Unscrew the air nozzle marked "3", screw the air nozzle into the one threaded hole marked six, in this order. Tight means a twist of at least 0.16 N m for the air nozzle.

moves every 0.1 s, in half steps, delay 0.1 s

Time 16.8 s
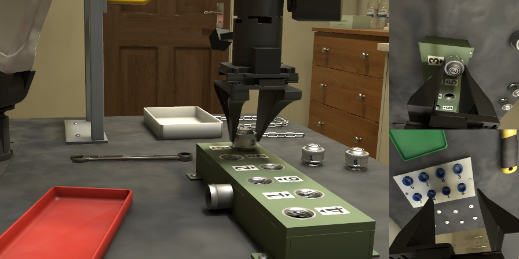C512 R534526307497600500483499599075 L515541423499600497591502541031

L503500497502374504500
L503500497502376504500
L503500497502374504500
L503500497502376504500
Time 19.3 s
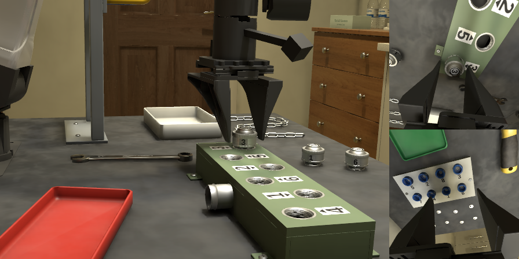C512 R534526307497600500483499599075 L515540423498600497407497463045

L505494497498582496500
L506498500498606496500
L503502500500618497500
L500504500500622497500
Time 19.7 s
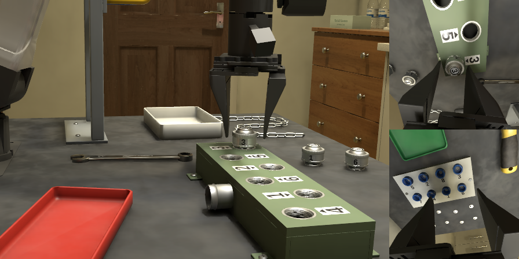C512 R534526307497600500483499598075 L516539422500600497407501538045

L502502501500622497500
L498502499500620497500
L498504496498622499500
L497506497500624500500
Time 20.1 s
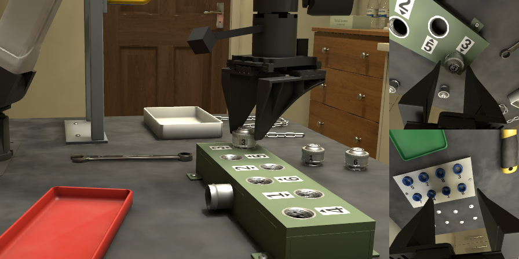C512 R534526307497600500483499599075 L515539423499600497465503593045

L498506499498624499500
L498504499500624497500
L498504499500620497500
L498504499500622497500
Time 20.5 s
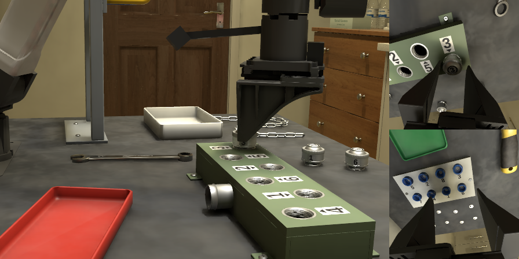C512 R534526307497600500483499599075 L515539423499600497536503593045

L496504502498624499500
L496498502498622496500
L497492500497624495500
L500490500497622495500
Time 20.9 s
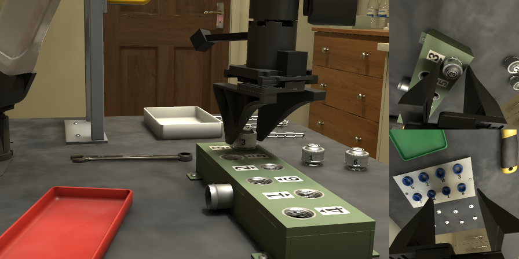C512 R534526307497600500483499598075 L514541423497600498593503536045

L500494500497624495500
L500496500497622495500
L500496500498608496500
L501496498498588496500
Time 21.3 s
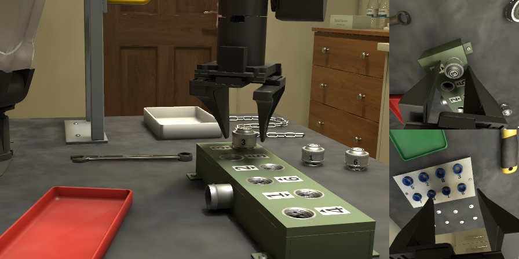C512 R534526307497600500483499599075 L515541424498600498591501459045

L501496496498556496500
hold
L500494500498506499500
L499496502498502499482
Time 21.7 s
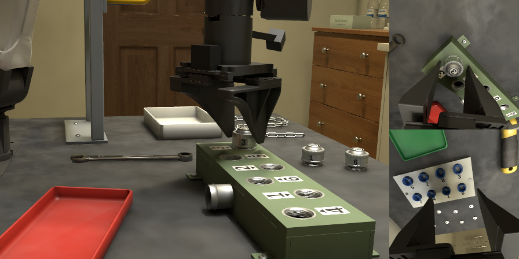C512 R534526307497600500483499599075 L515541423498600497578500438045

hold
hold
L502496501500500497492
hold
